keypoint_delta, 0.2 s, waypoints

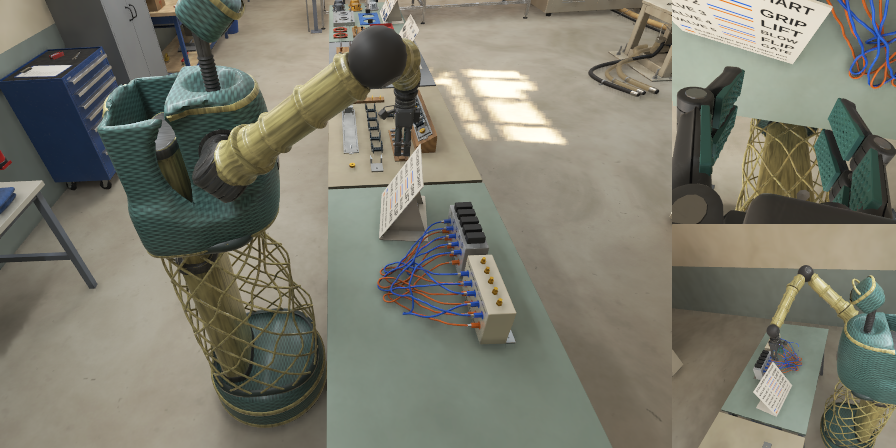R 190 732 1260, 0 100 1, -12 1 -99, 70. Base. Camera 1141, -3 65 76, 100 5 0

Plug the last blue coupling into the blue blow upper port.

done
